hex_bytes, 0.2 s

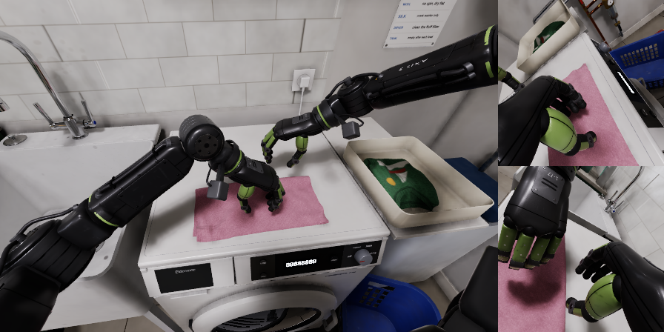R 79 361 422, -19 98 0, -97 -19 18, 39, tips 15 20 124, 21 74 125, 4 74 125, -12 74 122, -28 76 109. L 24 403 307, 0 100 0, -99 0 -17, 39, tips 16 -20 124, 21 -74 125, 4 -74 125, -13 -74 122, -28 -77 109. Base. Head -18 42. Camera 1317, 0 67 74, 100 0 0

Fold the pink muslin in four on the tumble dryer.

82E88B8998A78087019878008008008008008008008008008008008008008008008047EB8428008008009747EE7FD800800800800800800800800800800800800800800800800800800
